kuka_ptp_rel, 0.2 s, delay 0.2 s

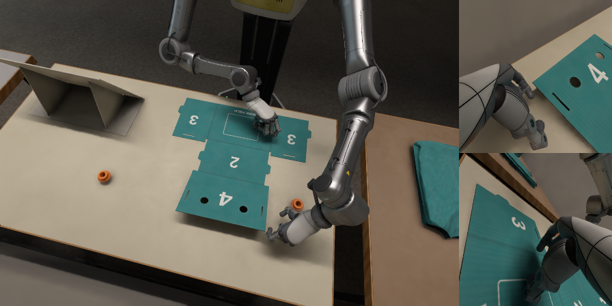R joints 30 17 -73 109 1 -53 26, 471 154 15, 31 18 -94, 38 88 29, 28, tips 15 20 122, 17 82 123, 7 47 81, -11 44 72. L joints 55 34 -34 45 85 -61 -9, 798 270 48, -23 -41 -88, -94 34 9, 28, tips 15 -20 122, 16 -81 124, 7 -47 80, -11 -43 71. Torso joints 730. Base. Camera 989 160 797, -44 -13 -89, -33 94 3

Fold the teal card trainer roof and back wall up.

R: PTP_REL {A1 -0.01, A2 0.01, A3 0.00, A4 -0.04, A5 0.01, A6 0.06, A7 0.00}
R: GRIP(36.4)
L: PTP_REL {A1 -3.85, A2 3.90, A3 -2.94, A4 12.31, A5 -0.50, A6 -2.26, A7 12.86}
L: GRIP(27.3)
